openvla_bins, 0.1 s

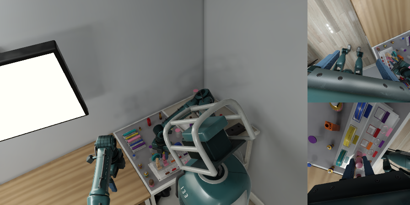R 62 320 1456, 14 79 60, 91 13 -38, 25. L -150 314 1041, 13 78 62, 19 -63 75, 110. Base. Camera 1253, -13 -78 -62

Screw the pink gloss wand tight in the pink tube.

128 128 128 122 93 101 58 128 128 128 128 128 128 255 128 128 128
